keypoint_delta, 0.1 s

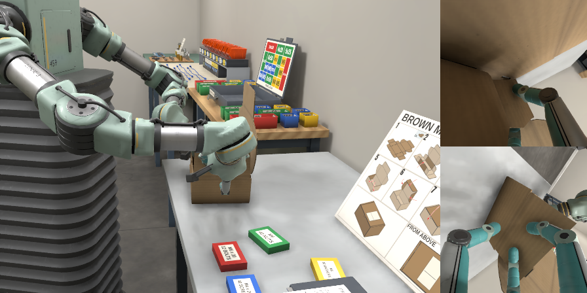R 14 373 1019, -6 58 81, -4 -81 58, 48, tips 0 -32 147, 28 15 146, -28 15 147. L 37 450 1285, 78 63 5, -4 -2 100, 0, tips 0 6 144, -1 -7 143, -9 -5 147. Base. Camera 478, 1 29 96, 100 -2 0

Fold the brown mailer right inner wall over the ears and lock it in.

R498499532501505494501499501t500501500i500500501m500500500 L495515500507487535510490471t500476484i476520476m533519472 B500500500
